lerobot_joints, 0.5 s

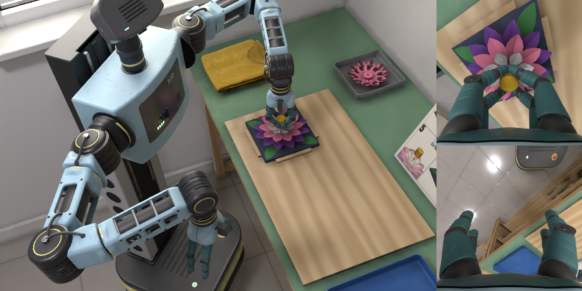R joints 99 76 -87 124 -81 99 139, 382 -285 197, 0 0 -100, 0 100 0, 112, tips 19 -66 131, 19 66 131, -19 66 131, -19 -66 131. L joints 82 75 -93 134 -99 84 78, 347 248 80, 0 0 -100, 95 31 0, 0, tips 20 5 130, 19 -9 130, -19 -7 130, -19 7 130. Torso joints 644. Base. Camera 756 -761 1250, -36 55 -76, 89 44 -10
{"right_j1.pos": 99.1, "right_j2.pos": 75.8, "right_j3.pos": -86.8, "right_j4.pos": 124.5, "right_j5.pos": -81.3, "right_j6.pos": 98.5, "right_j7.pos": 139.4, "right_grip.pos": 100, "right_thumb_x.pos": 18.6, "right_thumb_y.pos": -65.8, "right_thumb_z.pos": 131.2, "right_index_x.pos": 18.6, "right_index_y.pos": 65.7, "right_index_z.pos": 131.2, "right_middle_x.pos": -18.6, "right_middle_y.pos": 65.7, "right_middle_z.pos": 131.2, "right_ring_x.pos": -18.6, "right_ring_y.pos": -65.7, "right_ring_z.pos": 131.2, "left_j1.pos": 82.0, "left_j2.pos": 74.9, "left_j3.pos": -92.6, "left_j4.pos": 133.9, "left_j5.pos": -98.7, "left_j6.pos": 84.2, "left_j7.pos": 77.7, "left_grip.pos": 0, "left_thumb_x.pos": 19.6, "left_thumb_y.pos": 5.1, "left_thumb_z.pos": 129.5, "left_index_x.pos": 18.6, "left_index_y.pos": -8.5, "left_index_z.pos": 130.1, "left_middle_x.pos": -18.6, "left_middle_y.pos": -7.1, "left_middle_z.pos": 129.7, "left_ring_x.pos": -18.6, "left_ring_y.pos": 7.2, "left_ring_z.pos": 130.3, "t1.pos": 644.0, "forward.pos": 0.0, "left.pos": 0.0, "turn_left.pos": 0.0}

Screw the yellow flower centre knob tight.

{"right_j1.pos": 99.0, "right_j2.pos": 75.9, "right_j3.pos": -86.9, "right_j4.pos": 124.6, "right_j5.pos": -81.4, "right_j6.pos": 98.4, "right_j7.pos": 139.4, "right_grip.pos": 100, "right_thumb_x.pos": 18.6, "right_thumb_y.pos": -65.8, "right_thumb_z.pos": 131.2, "right_index_x.pos": 18.6, "right_index_y.pos": 65.7, "right_index_z.pos": 131.2, "right_middle_x.pos": -18.6, "right_middle_y.pos": 65.7, "right_middle_z.pos": 131.2, "right_ring_x.pos": -18.6, "right_ring_y.pos": -65.7, "right_ring_z.pos": 131.2, "left_j1.pos": 82.6, "left_j2.pos": 75.1, "left_j3.pos": -93.4, "left_j4.pos": 134.0, "left_j5.pos": -98.5, "left_j6.pos": 83.7, "left_j7.pos": 0.4, "left_grip.pos": 0, "left_thumb_x.pos": 18.4, "left_thumb_y.pos": -3.8, "left_thumb_z.pos": 125.0, "left_index_x.pos": 18.6, "left_index_y.pos": 8.4, "left_index_z.pos": 121.3, "left_middle_x.pos": -18.6, "left_middle_y.pos": 7.7, "left_middle_z.pos": 121.8, "left_ring_x.pos": -18.6, "left_ring_y.pos": -9.5, "left_ring_z.pos": 121.4, "t1.pos": 645.1, "forward.pos": 0.3, "left.pos": 0.0, "turn_left.pos": 0.0}
